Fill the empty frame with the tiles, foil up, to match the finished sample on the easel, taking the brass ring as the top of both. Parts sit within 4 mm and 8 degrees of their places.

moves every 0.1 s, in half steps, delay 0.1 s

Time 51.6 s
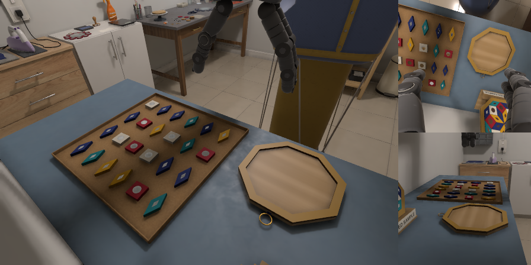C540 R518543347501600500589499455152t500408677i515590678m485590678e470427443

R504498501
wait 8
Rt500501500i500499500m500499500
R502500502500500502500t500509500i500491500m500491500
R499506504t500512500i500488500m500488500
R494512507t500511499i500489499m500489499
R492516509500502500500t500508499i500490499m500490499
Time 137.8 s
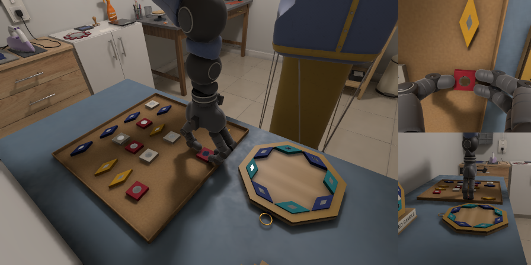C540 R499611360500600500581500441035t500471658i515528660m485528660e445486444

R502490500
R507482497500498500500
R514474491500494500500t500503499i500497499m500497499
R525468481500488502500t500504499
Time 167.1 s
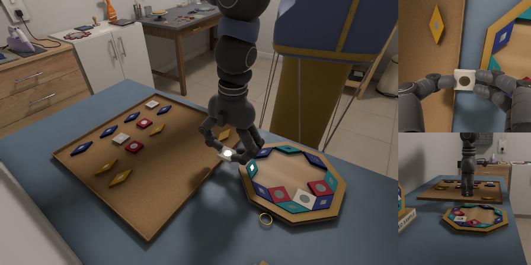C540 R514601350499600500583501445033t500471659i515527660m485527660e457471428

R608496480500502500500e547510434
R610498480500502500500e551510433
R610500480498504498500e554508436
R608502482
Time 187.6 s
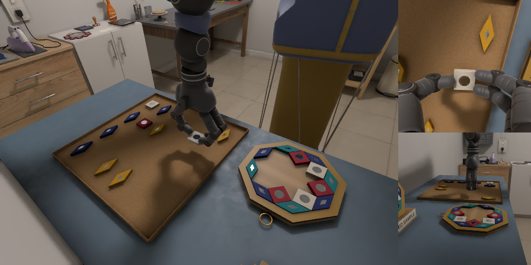C540 R493601367499600500582501443033t500471659i515527660m485527660e444476452

R605496479
R607498480500502500500
R605500479
R605500477500502498500e542506429
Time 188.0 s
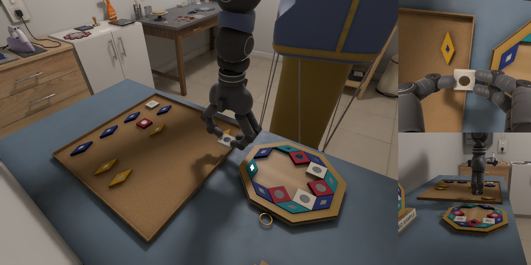C540 R518601362499600500581501442033t500471659i515527660m485527660e451475436

R605502477498502498500e546504430
R598504480e547508432
R585508483500502500500e544516438
R568510488e535514452
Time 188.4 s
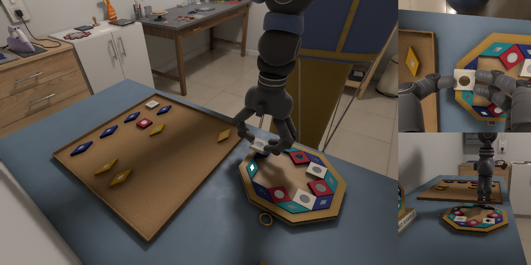C540 R539602357500600500581500441033t500471659i515527660m485527660e462476420

R549512492
R529510496
R517508497
R506506499
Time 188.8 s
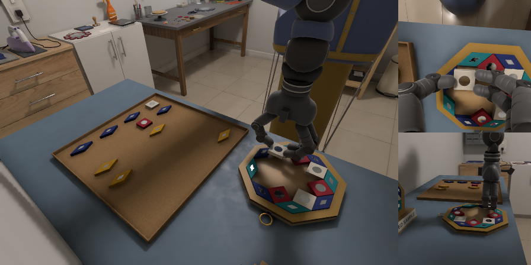C540 R549605355500600501580501440033t500471659i515527660m485527660e468478412

hold
R502500500
hold
hold
hold
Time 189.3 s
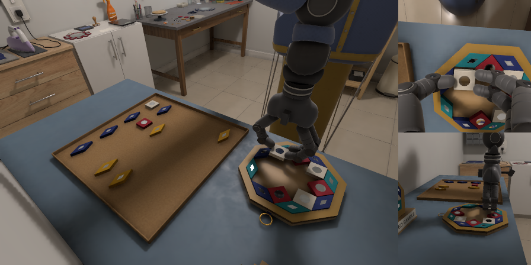C540 R550606355500600500580500440033t500471659i515527660m485527660e468479411

R502498500498502500500
hold
R502500502
R502502502
R502506500
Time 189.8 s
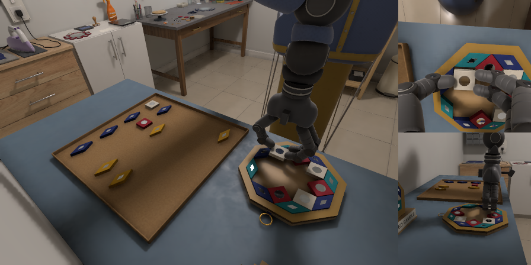C540 R550606355500600500580500439033t500471659i515527660m485527660e468479412

R502506500
R502506500
R502504502
R503502503
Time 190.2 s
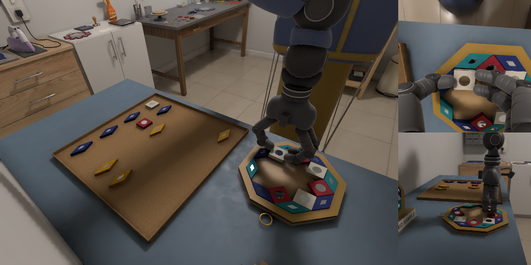C540 R550608355500600500580500439033t500471659i515527660m485527660e468481412

R503500505
R503498505
hold
hold
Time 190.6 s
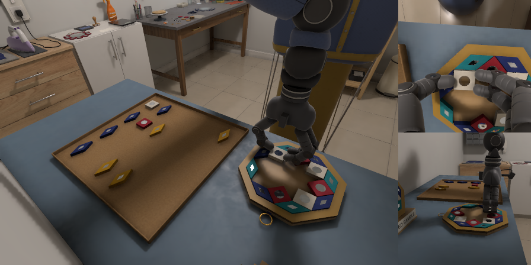C540 R550608356500600500580500439033t500471659i515527660m485527660e468481412

hold
Rt500502499i500498499m500499499
Rt500501500i500499500m500499500
Rt500498500i500502500m500502500
Rt500497500i500503500m500503500
Rt500495500i500505500m500505500
hold
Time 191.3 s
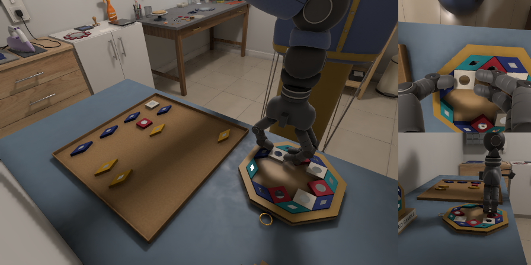C540 R550608356500600500580500439036t500470659i515528660m485528660e468481412

hold
hold
R502494502
R502490502
R498484502
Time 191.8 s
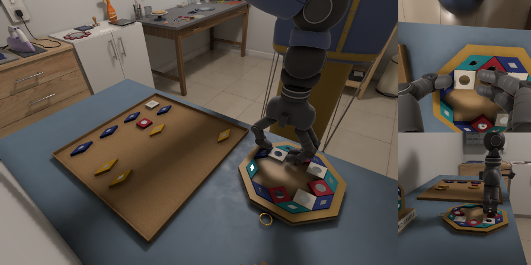C540 R550608356500600500580500439043t500466659i515532660m485532660e468481412

R491476504
R475472513
R454476523e468482544
R432482533502502500500
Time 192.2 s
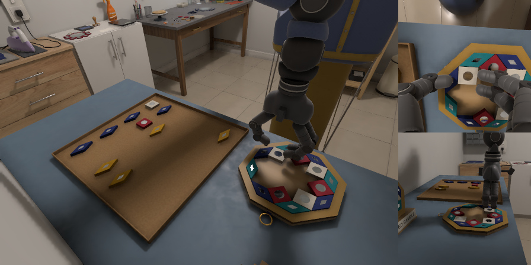C540 R547604357500600499580500439043t500466659i515532660m485532660e465478415

R416484537
R405488543e440498590
R403492545e444498592
R403496545e448500593
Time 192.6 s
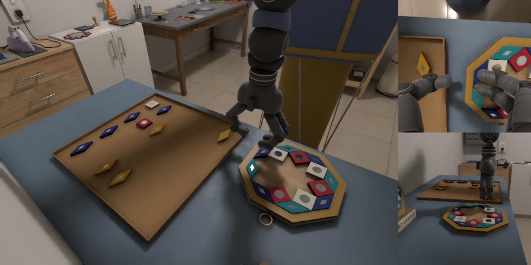C540 R530601364500600500579500439043t500466659i515532660m485532660e455476431

R403496543e452508592
R403498545e456508593
R403500543e460508592
R401500542e464510593
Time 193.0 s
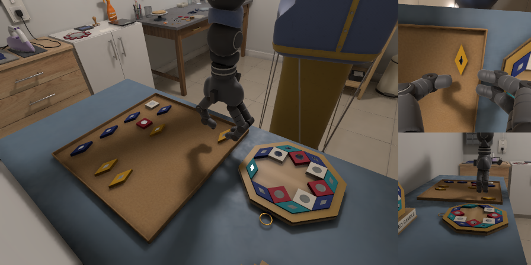C540 R509601374501600500579500439043t500466659i515532660m485532660e444476450

R403502545500502502500e468512591
R403502545e473514588
R403504543e476516585
R403504543e481514582
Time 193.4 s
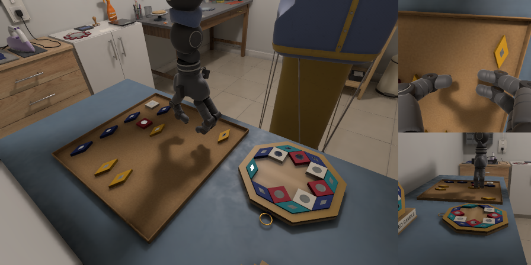C540 R487602383501600500579499438043t500466659i515532660m485532660e437478470

R403506543
R403508545502502500500
R403510543
R412512539e491518561
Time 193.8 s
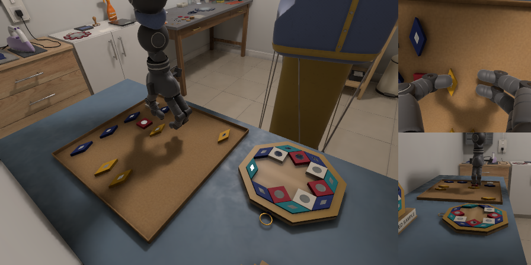C540 R469604390501600500579499438043t500466659i515532660m485532660e433482488

R425514535e494514550
R441514528e496512536
R459516520e497512522
R477514512
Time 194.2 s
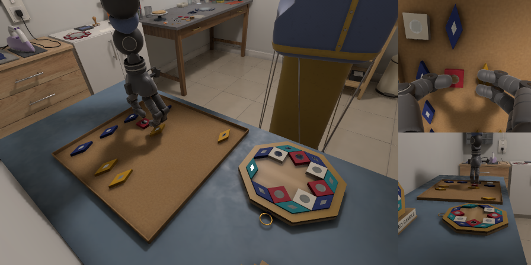C540 R451607398501600500578499438043t500466659i515532660m485532660e432484499

R491512506
R497510503
R500504500
R502500500
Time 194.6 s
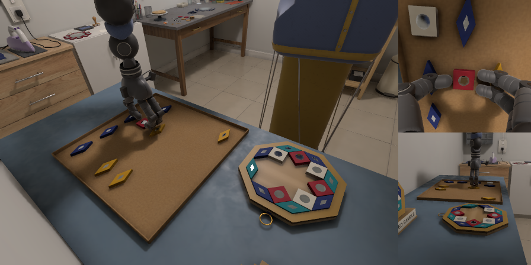C540 R446610400501600500578500438043t500466659i515532660m485532660e431486500

hold
R504498501
R502498500
hold
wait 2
